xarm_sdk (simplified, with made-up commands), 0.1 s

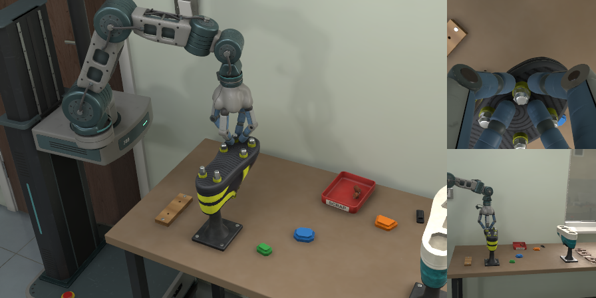R 541 -26 220, 0 0 -100, 100 -6 0, 26, tips 0 -23 157, 23 0 157, 0 23 158, -23 0 157. Base. Camera 1162 -1353 1157, -37 74 -56, 91 41 -5
arm.set_servo_cartesian([541.1, -25.9, 219.6, 179.7, -0.2, 86.7])
arm.set_gripper_position(139)
arm.move_thumb(0.0, -22.6, 157.1)
arm.move_index(22.7, 0.0, 157.1)
arm.move_middle(0.0, 22.6, 157.7)
arm.move_ring(-23.4, 0.0, 157.2)
base.move(0.0, 0.0, 0.0)

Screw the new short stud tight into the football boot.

arm.set_servo_cartesian([541.1, -26.0, 219.5, 179.8, -0.1, 117.0])
arm.set_gripper_position(142)
arm.move_thumb(0.0, -22.5, 156.4)
arm.move_index(22.5, 0.0, 157.2)
arm.move_middle(0.0, 22.5, 157.7)
arm.move_ring(-23.5, 0.0, 157.3)
base.move(0.1, 0.0, 0.0)
